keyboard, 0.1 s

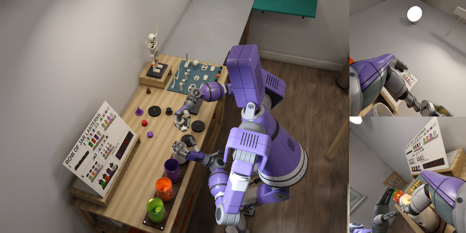R -24 1322 1024, 17 24 -96, -98 0 -17, 17, tips 14 25 124, 14 69 125, 7 45 63, -11 43 56. L -26 1319 925, -55 -20 81, 70 43 58, 96, tips 15 9 124, 21 -101 126, 3 -103 125, -12 -104 122. Base. Camera 1552, -4 77 64, 100 6 0

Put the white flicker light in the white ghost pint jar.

R> x15 L> d5 f4 w2 q4 l5 x1
